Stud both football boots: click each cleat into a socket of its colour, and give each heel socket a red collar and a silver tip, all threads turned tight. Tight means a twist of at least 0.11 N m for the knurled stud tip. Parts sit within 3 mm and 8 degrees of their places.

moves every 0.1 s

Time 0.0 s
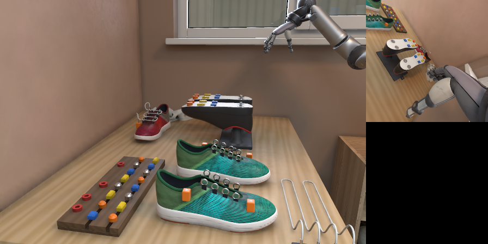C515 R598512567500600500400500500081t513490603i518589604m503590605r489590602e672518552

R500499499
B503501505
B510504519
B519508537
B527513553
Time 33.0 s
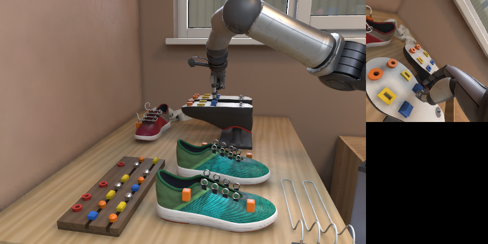C515 R530550526500600500522500598009t513524604i513555606m506536562r492534556e535486431

R502499511t500508498i501493498m500500499r500500498
R502505508t500501500i500497500m499500500r500499500
R501509503t500504500i500495499m500500499r500500499
R501511500t500507498i501492497m500500497r500500498
R501515500t500497501i500503500m500500501r500500501
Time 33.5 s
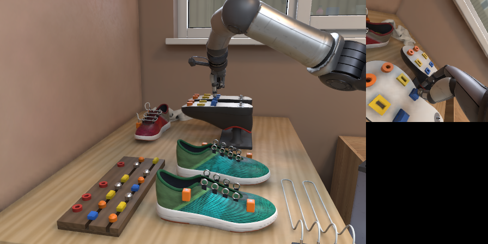C515 R530550529500600500522500598000t513530603i514547604m505537561r492534554e534486434

R501518501t499495502
R501518502t499493502m500500502
hold
Rt498493503
Rt498492503
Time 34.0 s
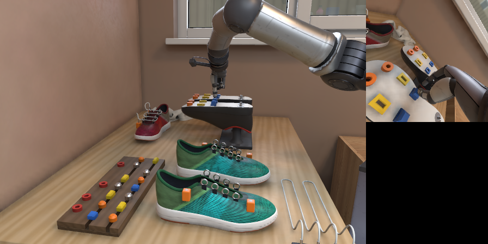C515 R530550529498600501521500598003t514529603i513552605m505537562r492534556e534486435

hold
Rt497491503
R500515501t497490503
R500510500
R500503500t497489502
R500495499t496489502
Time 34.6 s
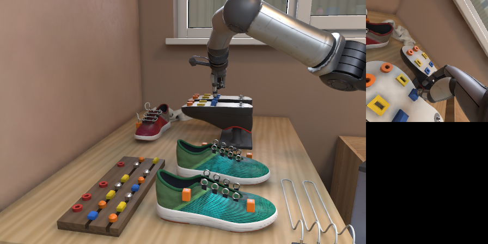C515 R530550530499600499522501598005t513527605i513552605m505537562r492534556e535486435

R496485493t496483501i499506500
R491472482501500499500t497483501e500500476
R483464466t500496499e501502462
R474466450t502505499e503506449
R466474438t502507499e506510443
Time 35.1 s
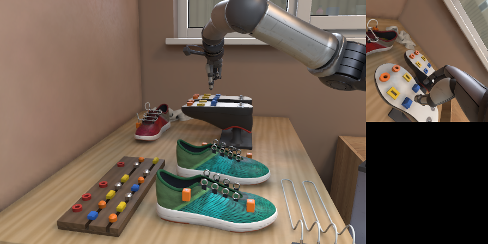C515 R524539519500600500522500598018t511517605i512558605m505537562r492534556e535486425

R462481431t502505499e509515441
R460488428e512518443
R460493427e514520448
R460498428500499500500e515521454
R460501428e516521459
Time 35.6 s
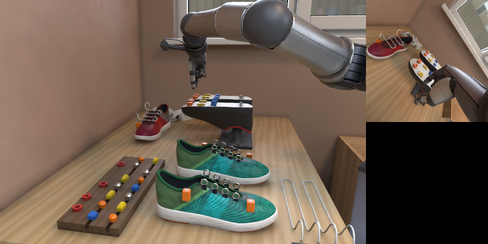C515 R508535489500600501521499598015t513520604i512558605m505537562r492534556e541493402

R460505428e515521465
R460508428e514522470
R461512428
R461516429
R462520430
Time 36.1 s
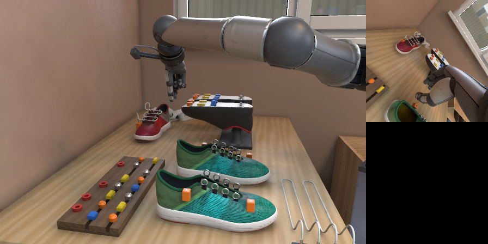C515 R492540459500600501521499598015t513520604i512558605m505537562r492534556e547502389

R462524431e504519491
R463530433499499500500e501522495
R465537436e496525500
R468544441e494527504
R471552446
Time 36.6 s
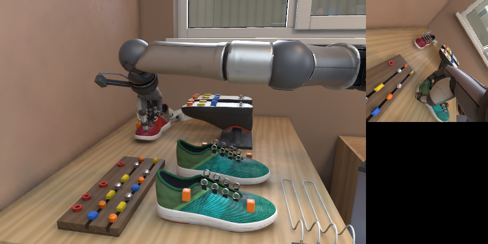C515 R478554432501600501520499598015t513520604i512558605m505537562r492534556e547511387

R476556456
R483557467
R489551479
R495544488
R498532494
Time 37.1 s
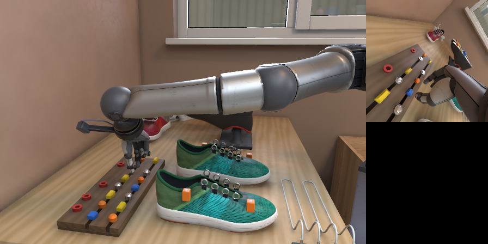C515 R472574421501600500520499598015t513520604i512558605m505537562r492534556e543522392

R500519498
hold
hold
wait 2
R502505500
R502511501
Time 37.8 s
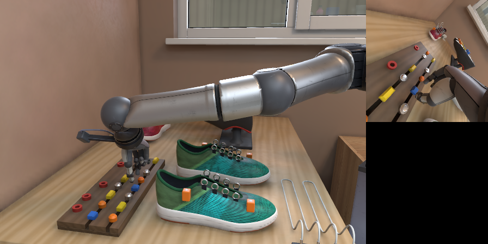C515 R471579421500600500520500598015t513520604i512558605m505537562r492534556e542524393

R502516501
R501516501
R502513500
R502509500t500503500i500497500
R502505499t500504500i500496500
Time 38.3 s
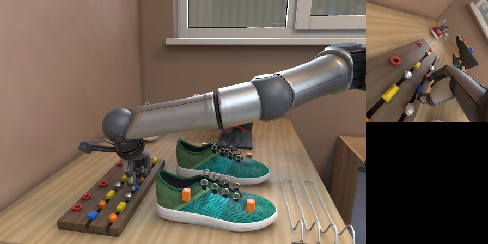C515 R472586421500600500520500598014t513521604i512558605m505537562r492534556e542527394

hold
Rt500504500i500496500
Rt500503500i501496500
R501499500t500503500
Rt500504500i501496500
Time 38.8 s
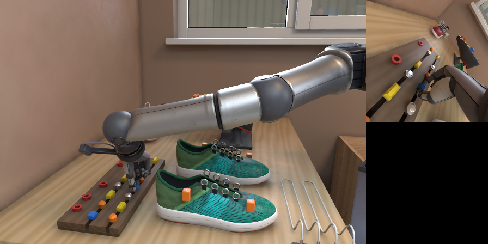C515 R472587421500600500520500598006t513526604i513553605m505536562r492534556e542527395

Rt500502499i500498499
Rt500506498i500494498m500500498r500500498
R501496500t501510496i501490496m500500497
R501490500t501510497r500500497e501499498
R502482501m500500497
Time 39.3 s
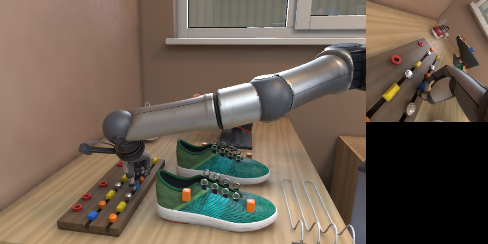C515 R471586421500600500520500598004t513527604i513551605m505537560r492534554e542527394

R503476502r500500498
R504469505m500500497r500500498
R506462509t501510497r500500498
R510455516
R514447526m500500498r500500498e510476487
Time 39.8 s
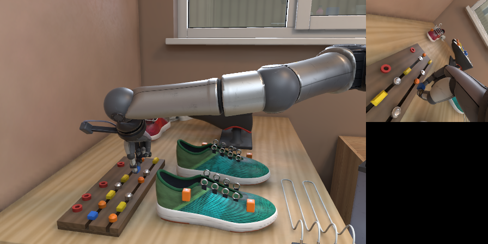C515 R473573423500600500520500598004t513527604i513551604m506537556r492534551e544521391

R520443537
R526443547
R531447555m500500498r500501498
R534453562e505474498
R536459566e501477503
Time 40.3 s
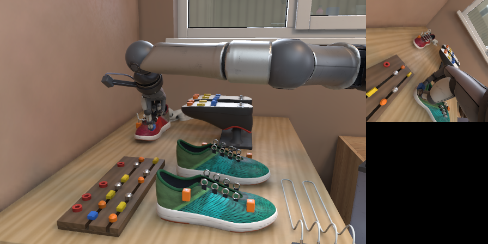C515 R482552443500600500520500598004t513527604i513551604m506537554r492534548e547509387

R537466569e496479509
R538471570m500501499r500501499e493478514
R539475571e490478519
R539479572e487478525
R540482573e485479530
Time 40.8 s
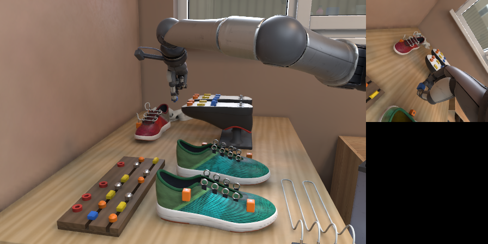C515 R496540472500600499520501598005t513527604i513551604m506538552r492536547e544500393

R540486574e484478536
R540489574e484478541
R540492574e485478547
R540495574501499500500e487479552
R540498574e489481557
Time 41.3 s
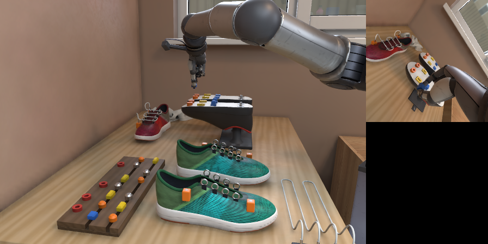C515 R511535503500600499520500598005t513527604i513551604m506538552r492536547e537491410

R540500574e492482562
R540504574e496485566
R540508573e499490569
R537513569
R533516561
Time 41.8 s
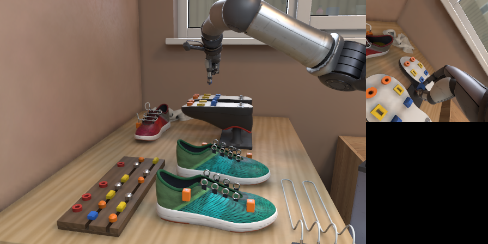C515 R527538534500600500519500598005t513527604i513551604m506538552r492536547e535485437

R527520548
R520524534
R512521521
R506513510
R502505503
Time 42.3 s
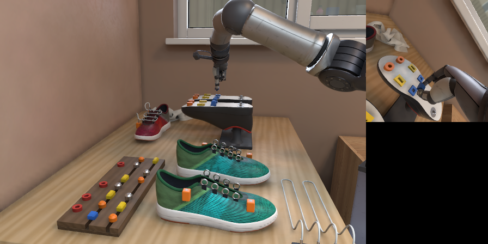C515 R534546549500600500519500598005t513527604i513551604m506538552r492536547e537486452

hold
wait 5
R500499498
hold
hold
hold
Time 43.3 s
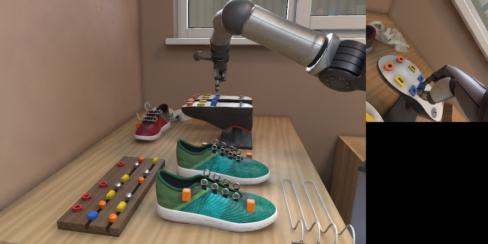C515 R534547549500600500519500598005t513527604i513551604m506538552r492536547e536486452

R501505499500501501500
R501510498500503501500
R501513498
R500512498
R500510499
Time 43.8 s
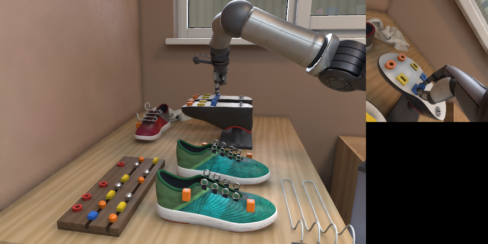C515 R534550548500600500522500598005t513527604i513551604m506538552r492536547e536488452

R501509499
hold
hold
hold
hold
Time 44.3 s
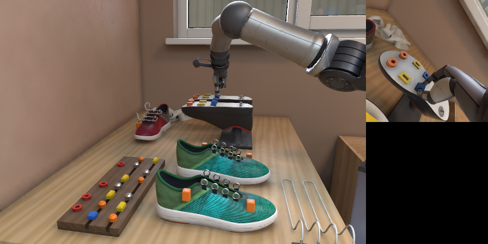C515 R534553548500600500522500598005t513527604i513551604m506538552r492536547e536489453

Rt501508498i501493498
R500499499t500503499i500498499
Rt500499500i500501500
Rt500498500i500502500
Rt500497500i500503500
Rt500497500
Rm500500502r500500501
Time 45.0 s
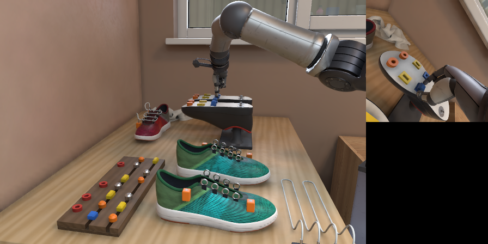C515 R534553548500600500522500598010t513523604i513555605m506538552r492536547e536489453

Rt500498500i500502500m500499505r500499504
Rt500498501i500502501r500498506
R500498499i500502501m500500505r500498505
R500496499m500500505r500500504
R500491499t500499500r500500503
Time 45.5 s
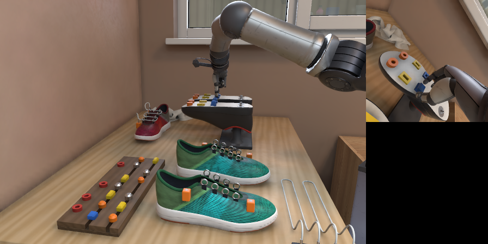C515 R534552548500600500522500598014t512521605i513558606m506537560r492534554e536489453

R501487500t500505500i500495500m499500503
R502488505t500506499i500495499
R503492511t500504500i500496500m500500501r500500501
R503500510t500503499i500496499
R502505507t501507498i501493498m500500498r500500499
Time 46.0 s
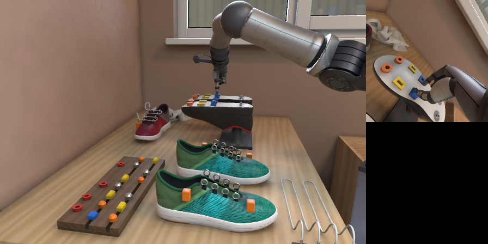C515 R534549551500600500522500598005t513527604i513551605m505537562r492534556e536488455

R502509502t500500501i499500500m500500501r500501500
R501511500t500498501i500503501m500500501r500500501
R501515500t499496501m500500501r500500501
R500519501t499495501i500501500
R500519501499500499500t499494501
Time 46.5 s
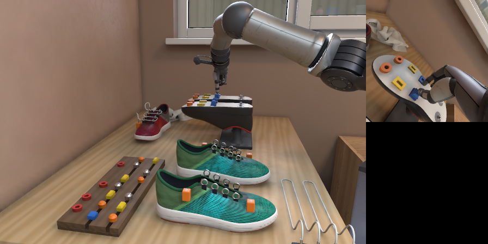C515 R535550552499600501521499598002t513530603i513552605m505537563r492534556e536489456

Rt499493502
hold
Rt499491503
hold
Rt498490503
R500515501t498489503
R500509500
R500503499t498488503
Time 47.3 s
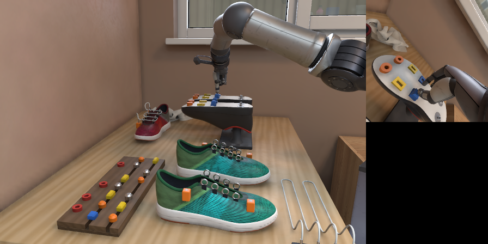C515 R535550552499600501521499598003t513529603i513552605m505537563r492534556e537489457

R500495499t498488503
R500485493
R498474485t499489502e497493483
R495470472t501500500
R492476458t501507499
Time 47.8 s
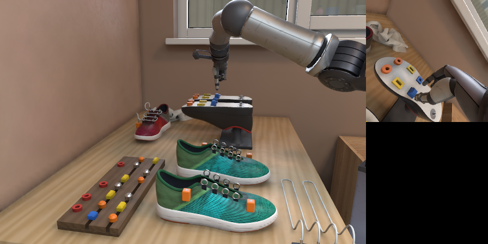C515 R534544549500600500521500598014t511518606i513552605m505537563r492534556e536487452

R490488451
R490500452t501505499
R492510460
R494517471t500502499
R497517482
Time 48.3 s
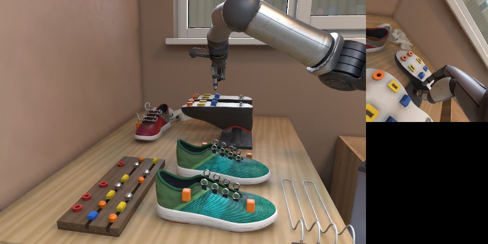C515 R530544531500600500522500598006t513526605i513552605m505537563r492534556e535485435

R499512491
hold
hold
hold
hold
R500503499
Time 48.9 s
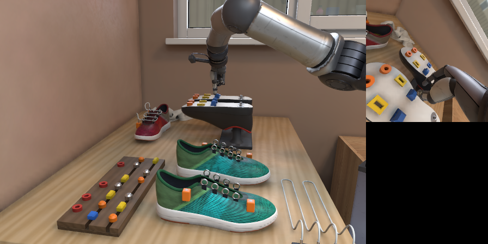C515 R530547529500600500522500598006t512526604i513552605m505537563r492534556e535486433

R500506499
R501509499
R501510499
R501511500
R501512500
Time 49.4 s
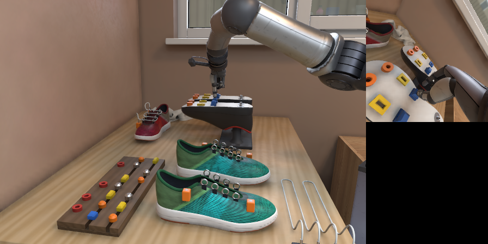C515 R530550529500600500522500598006t512526604i513552605m505537563r492534556e534486434

R501516500
R501520501
R501521502t500499501
hold
hold
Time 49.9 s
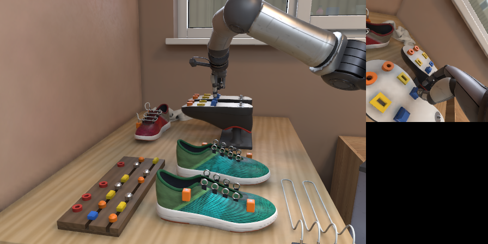C515 R530550529498600501521499598004t514528603i513552605m505537563r492534556e534486435

Rt499497502
hold
Rt498496502
R500517503
R500511502t498496502
R499503501t498496503
R499495501
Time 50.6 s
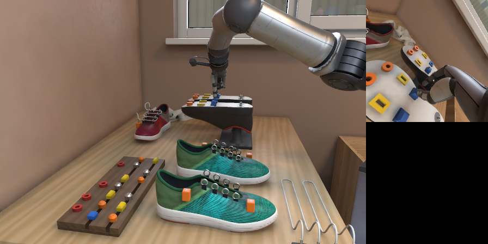C515 R530550529499600500521500598005t513527604i513552605m505537563r492534556e534486435

R496485493500499499500t498490501i500506500e500500487
R490474482501497499500t498489500
R482466464501492500500t500494499
R472467447501486500500t501501499i499502500
R465474436500481500500
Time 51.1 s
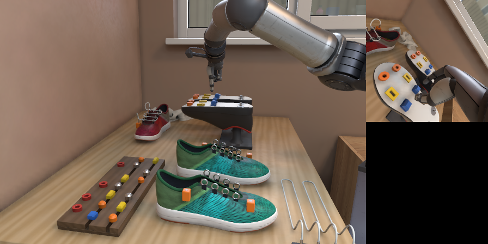C515 R525541520499600500514500599017t512518605i513558605m505537563r492534556e537483424

R460482429500478500500
R459487427500477500500e525495443
R458491426500477500500
R458494426500477500500
R458497426499477500500
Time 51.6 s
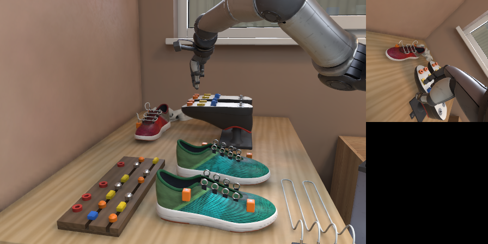C515 R509536491500600501483499598015t512520605i512558605m505537563r492534556e547481401

R458500426499477500500e526505463
R458502426499477500500
R458504426500477500500
R458506426500477500500
R459508426500476500500e514509481
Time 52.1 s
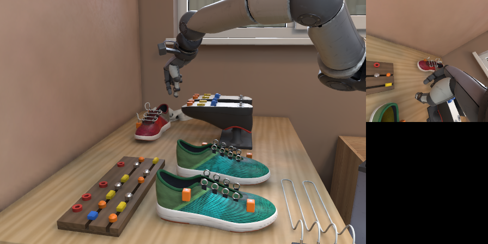C515 R492537460500600500452500588015t512520605i512558605m505537563r492534556e558483388

R459511427499476500500e510511484
R459514427499476500500
R459517428499477500500
R460520428500477501500
R460523429500477501500
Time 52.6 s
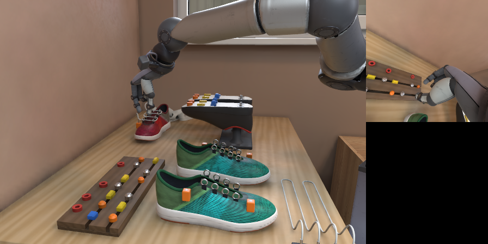C515 R475543430500600500426500567015t512520605i512558605m505537563r492534556e560488383

R461528430500477501500e490520498
R462532432499477500500e485524501
R464540436499477500500
R467547441499476500500
R472552450499478501500
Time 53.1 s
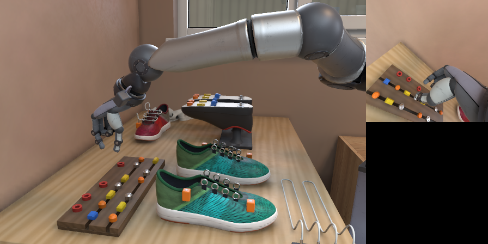C515 R460557402501600500408500539015t512520605i512558605m505537563r492534556e554498383

R479554462500481501500
R486551475500486501500
R492545486500491501500
R497533493
R499519497
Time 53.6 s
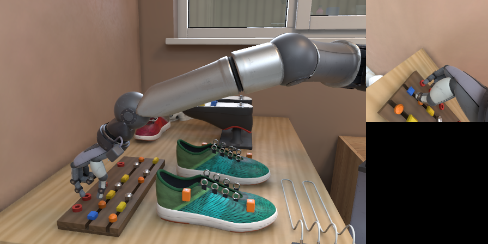C515 R453577391500600501402500520015t512520605i512558605m505537563r492534556e548509387

R501507499
hold
hold
hold
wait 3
R502498501
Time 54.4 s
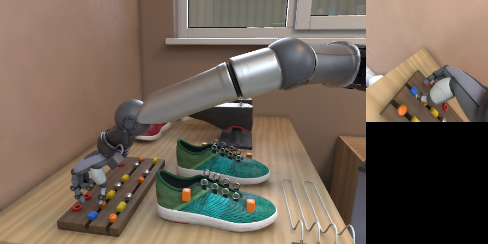C515 R453579390500600500402500520015t512520605i512558605m505537563r492534556e547510387

hold
hold
hold
R502506499e501506499
R502512499e499509500
R502517499e498512501
